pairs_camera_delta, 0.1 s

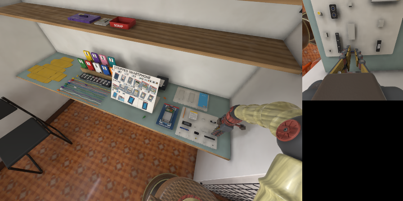R 464 230 805, 0 61 80, 38 -74 56, 13. Camera 1614, 0 -61 -79

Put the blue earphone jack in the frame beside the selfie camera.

position x=-1 y=-5 z=-6 rotation rx=+0.1 ry=+0.0 rz=+0.0 grip=-3
